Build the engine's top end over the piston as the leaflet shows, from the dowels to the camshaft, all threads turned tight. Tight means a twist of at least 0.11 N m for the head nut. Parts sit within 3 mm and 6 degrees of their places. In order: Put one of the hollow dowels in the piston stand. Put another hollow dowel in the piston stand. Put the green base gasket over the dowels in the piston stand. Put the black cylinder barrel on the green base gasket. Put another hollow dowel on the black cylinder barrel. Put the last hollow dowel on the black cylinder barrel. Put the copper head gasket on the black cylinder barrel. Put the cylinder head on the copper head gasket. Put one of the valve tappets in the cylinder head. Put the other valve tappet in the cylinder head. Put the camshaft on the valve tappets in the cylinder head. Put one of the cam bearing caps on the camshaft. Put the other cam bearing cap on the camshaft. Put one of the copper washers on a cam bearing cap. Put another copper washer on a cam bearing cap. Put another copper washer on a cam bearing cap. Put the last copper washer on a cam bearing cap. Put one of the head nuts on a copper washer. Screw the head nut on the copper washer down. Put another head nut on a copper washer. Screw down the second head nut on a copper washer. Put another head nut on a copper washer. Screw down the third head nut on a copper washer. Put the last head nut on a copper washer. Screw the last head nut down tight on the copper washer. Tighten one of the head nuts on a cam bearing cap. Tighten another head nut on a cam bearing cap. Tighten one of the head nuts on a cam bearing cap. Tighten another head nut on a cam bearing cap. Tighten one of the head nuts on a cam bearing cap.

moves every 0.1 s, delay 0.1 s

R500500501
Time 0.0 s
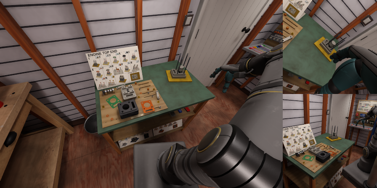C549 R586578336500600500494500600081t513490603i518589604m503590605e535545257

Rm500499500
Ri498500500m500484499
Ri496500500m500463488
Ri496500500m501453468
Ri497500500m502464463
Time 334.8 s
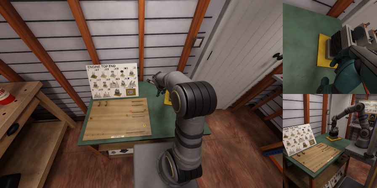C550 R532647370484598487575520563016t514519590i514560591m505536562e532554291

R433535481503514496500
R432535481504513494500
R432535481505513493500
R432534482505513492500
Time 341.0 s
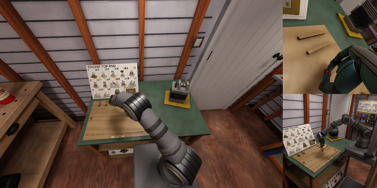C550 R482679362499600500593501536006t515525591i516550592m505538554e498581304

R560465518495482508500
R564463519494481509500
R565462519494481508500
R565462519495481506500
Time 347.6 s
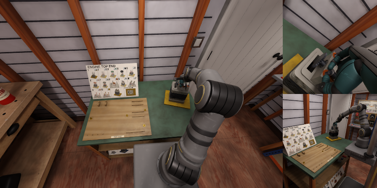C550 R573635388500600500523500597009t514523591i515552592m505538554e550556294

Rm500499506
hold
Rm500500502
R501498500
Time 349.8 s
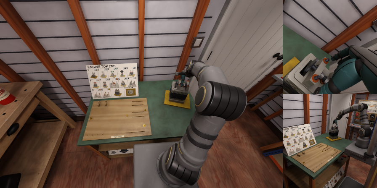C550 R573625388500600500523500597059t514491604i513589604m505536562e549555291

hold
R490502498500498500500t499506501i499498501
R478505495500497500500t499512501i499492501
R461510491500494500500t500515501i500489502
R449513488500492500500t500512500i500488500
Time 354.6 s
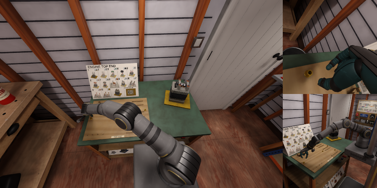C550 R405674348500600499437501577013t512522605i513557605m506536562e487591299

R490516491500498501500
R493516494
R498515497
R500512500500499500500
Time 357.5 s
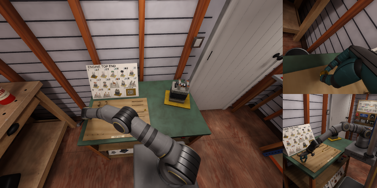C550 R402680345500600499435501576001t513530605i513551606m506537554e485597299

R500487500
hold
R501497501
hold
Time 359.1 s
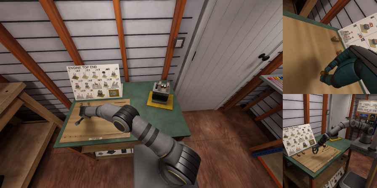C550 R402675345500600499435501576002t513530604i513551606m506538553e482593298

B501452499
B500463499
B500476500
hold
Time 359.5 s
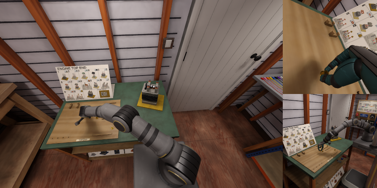C549 R404672341500600499434501575002t513530604i513551606m506538553e487591295

hold
hold
R510495504500501500500 B500499500
R522489508500503500500
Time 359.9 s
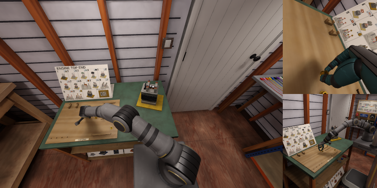C549 R403672341500600499434501575002t513530604i513551606m506538553e488591296

R537481514500505500500
R546477518500507500500
R555472522500509500500
R563469525500510500500
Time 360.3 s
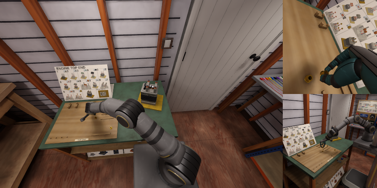C549 R415666346500600500439500579002t513530604i513551606m506538553e492581296

R567467526500511500500
R568467526499511500500
R567466526499510499500
R567466527499510499500
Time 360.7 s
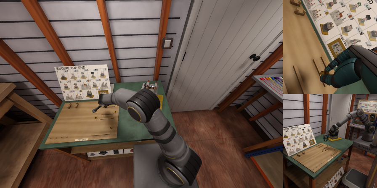C549 R438655355499600499449500586002t513530604i513551606m506538553e504566294

R567467527500510499500
R568467526500511499500
R568467526500511499500
R567467526500511500500
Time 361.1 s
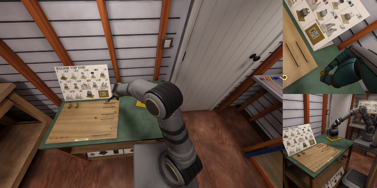C549 R461644364500600499461500592002t513530604i513551606m506538553e518556293

R567467527500510500500
R567467526500510500500
R567466526500510499500
R567467526500510500500
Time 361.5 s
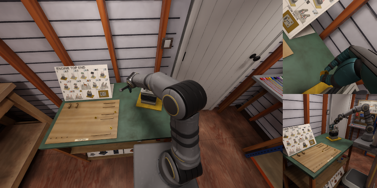C549 R483635376499600500473500596002t513530604i513551606m506538553e527554291

R568469527499511500500
R568472527499511500500
R568479527500511499500
R566488526500510499500
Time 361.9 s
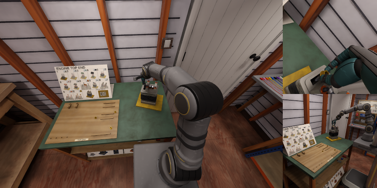C549 R507625385499600499486501599002t513530604i513551606m506538553e535552289

R558495523500509500500
R547499518500507500500
R531505512
R516510506
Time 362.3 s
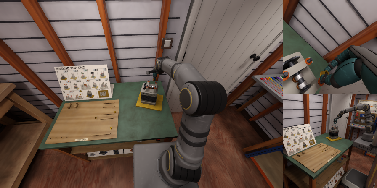C549 R526623393499600499496501600002t513530604i513551606m506538553e539554292

R506510502500501500500
hold
hold
hold
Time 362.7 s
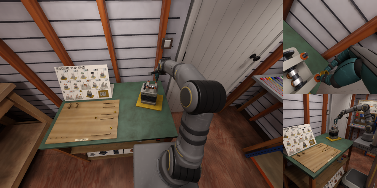C549 R529625394500600499497501600002t513530604i513551606m506538553e540554294

hold
hold
R500500501
hold
hold
R500500500
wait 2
R502502500
R503504499500501500500
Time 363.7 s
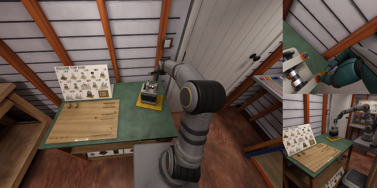C549 R528626394500600499497501600002t513530604i513551606m506538553e540555294

hold
hold
hold
R498499500500499492500
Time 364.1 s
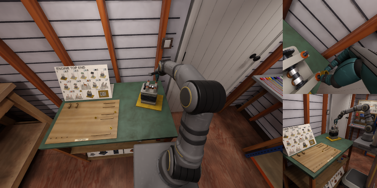C549 R529627394500600499498501600002t513530604i513551606m506538553e540555294

R496499500500499484500
R494501500500500479500
R494503500501500479500
R496504501501500485500
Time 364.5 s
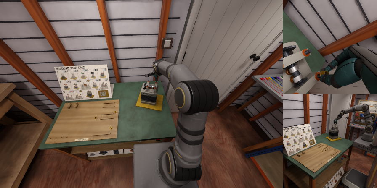C549 R528627393517599499498501600002t513530604i513551606m506538553e536555294

R499503501
hold
R502501500500500499500
hold
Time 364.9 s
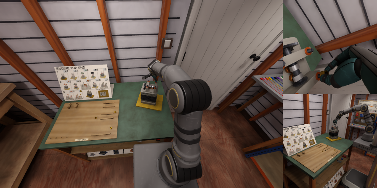C549 R528628394527596500498501600002t513530604i513551606m506538553e533555295

R502500500
R503500500500500501500
R503500500500500503500
R504500500500500507500
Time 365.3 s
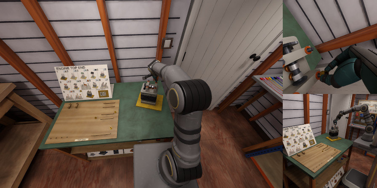C549 R528628394527596500498501600002t513530604i513551606m506538553e533555295

R503500500500500511500
R504500500500500513500
R504501500499500514500
R504502500499500515500
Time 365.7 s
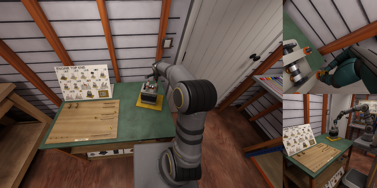C549 R529628394515599500498501600002t513530604i513551606m506538553e535555294

R503502501499500514500
R502501501500500510500
hold
hold
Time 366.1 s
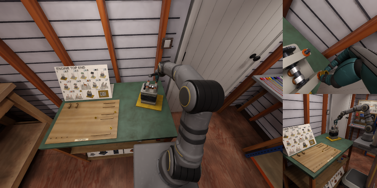C549 R529629394500600499498501600002t513530604i513551606m506538553e540555295

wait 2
R501501500
R501502500
R501503500
R500503500
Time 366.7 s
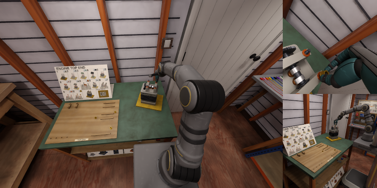C549 R529629394500600499497501600002t513530604i513551606m506538553e540555295

hold
hold
Rt501509497i501491497
Rt500499499i500501499m500500501
Rt500495500i500505500m500500502
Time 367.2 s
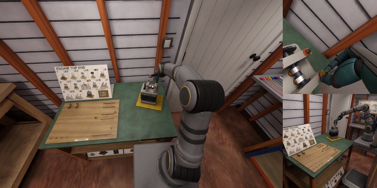C549 R529630394500600499498501600002t512530604i513551606m506538553e540555295

Rt497496500i503504500m500500503
Rt494499500i507501500
Rt490503500i509497500m500500502
Rt491505500i508495500
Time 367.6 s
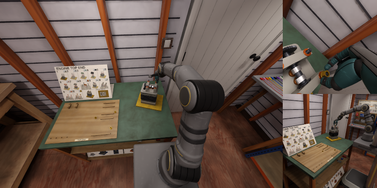C549 R529630394500600499497501600007t508526604i518554605m506538556e540555295

Rt496506500i503494500m500500501
Rt503509500i498492499m500500501
Rt508511499i495489498
Rt511508499i496492498m500500501
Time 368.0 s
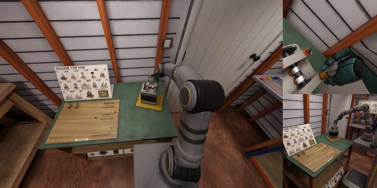C549 R529630394500600499498501600000t503532605i521546605m506538557e540555295

hold
Ri497494497
Rt509508498
Rt509509497i497493497m500500501
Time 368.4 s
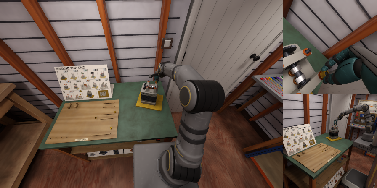C549 R529630394500600499497501600000t506531605i519547606m506538558e540555295

Ri497493497
Rt509510496i497492496
hold
Rt508511496i499490497
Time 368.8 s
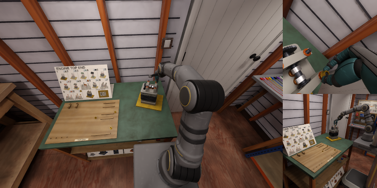C549 R529630394500600499497501600001t509530605i515549606m506538559e540555295

Rt504500500i498501500
Rt503498500i498503500
Rt502496500i499505500
R501500500t500497500i501504500
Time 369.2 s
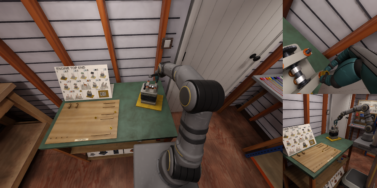C549 R529630394500600499497501600005t513528605i513552606m506538559e540555295

Rt495498500i505502500
Rt491502500i509498500
Rt489505500i509495500
Rt493506500i506494500
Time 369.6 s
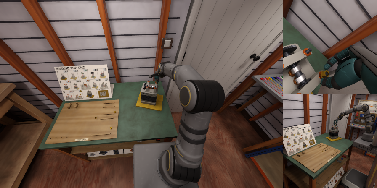C549 R529630394500600499497501600007t507526605i520554606m506538559e540555295

Rt500508499i500493499
Rt507510498i496490497
Rt509511498i495489497
Rt510506499i497494498
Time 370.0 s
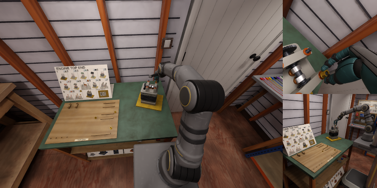C549 R529630394500600499498501600000t504533604i521546605m506538559e540555295

Ri497494498
Rt510507498
Ri497493497
Rt509509497i497493497
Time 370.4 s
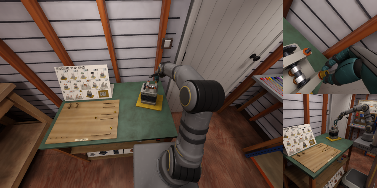C549 R529630394500600499497501600000t506531605i519547606m506538559e540555295

Ri496492497
Rt509510496i497491496
Rt508511496
hold
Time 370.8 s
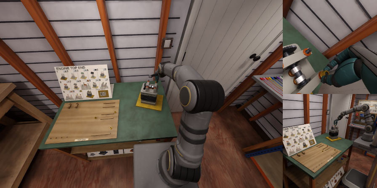C549 R529630394500600499497501600001t510530605i514550606m506538559e540555295

Rt503499500i499502500
Rt502496500i499505500
Rt501496500
Rt497497500i502503500
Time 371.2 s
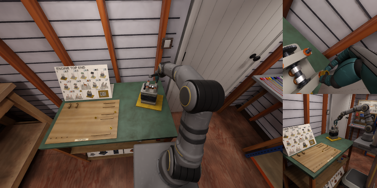C549 R529630394500600499497501600006t513527605i513553606m506538559e540555295

Rt492500500i507500500
Rt489504500i510496500
Rt491505500i509495500
Rt497507499i503493499
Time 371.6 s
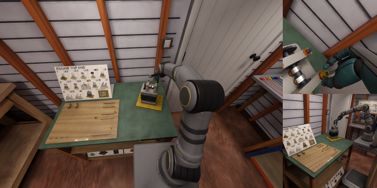C549 R529630394500600499497501600005t504527605i521553606m506538559e540555295

Rt505509499i498491498
Rt509511498i495489497
Rt510507499i495493498
hold
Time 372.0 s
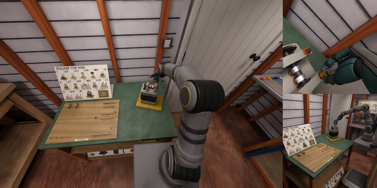C549 R529630394500600499498501600000t504533605i521545605m506538559e540555295

Rt509507499
Rt509508498
Rt509509497i497493497
hold
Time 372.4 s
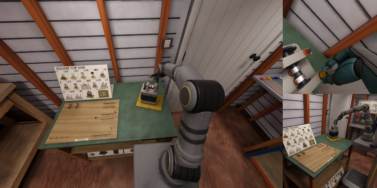C549 R529630394500600499497501600000t506531605i519548606m506538559e540555295

Rt509510496i497492496
Rt508511496
Ri499490497
Rt502500500i498501500
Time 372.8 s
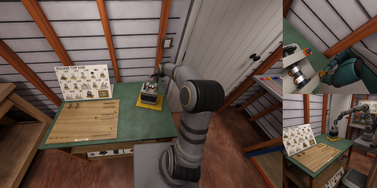C549 R529630394500600499497501600002t511530605i514550605m506538559e540555295

Rt502497500i499503500
Rt501495500i499504500
Rt499497500i501503500
Rt494499500i505501500
